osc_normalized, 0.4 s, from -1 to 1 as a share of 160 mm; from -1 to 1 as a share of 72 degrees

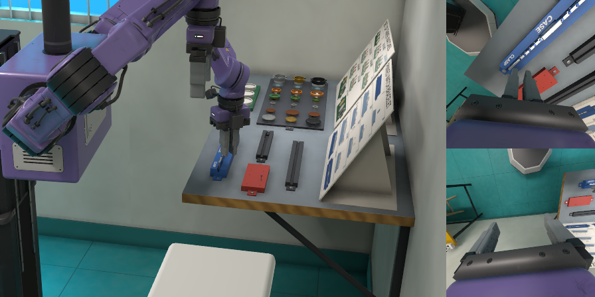R 387 -173 391, 0 0 -100, 0 100 0, 94. L 423 238 68, 0 0 -100, 86 51 0, 14. Base. Camera 530 -1562 868, -6 91 -40, 100 8 3

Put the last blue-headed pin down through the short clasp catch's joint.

[0.000, 0.000, 0.000, 0.000, 0.000, 0.000, -1.00, 0.188, -0.104, 0.001, 0.001, 0.002, 0.605, 0.70, 0.000, 0.000, 0.000]
